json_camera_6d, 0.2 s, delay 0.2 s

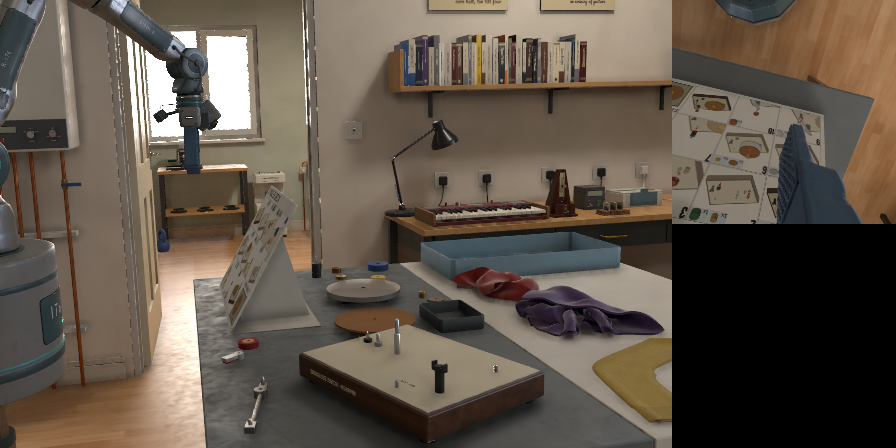R -344 -132 1682, 3 99 16, -17 -16 97, 90. Base. Camera 460, -3 -99 -16
{"arm": {"position": [-0.344, -0.132, 1.682], "rotation": [-0.985, 0.057, -0.161, -0.168, -0.156, 0.973], "gripper": 0.090}, "base": [0.000, 0.000, 0.000]}

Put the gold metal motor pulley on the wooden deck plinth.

{"arm": {"position": [-0.341, -0.130, 1.684], "rotation": [-0.985, 0.055, -0.161, -0.168, -0.156, 0.973], "gripper": 0.090}, "base": [0.085, 0.039, 0.000]}
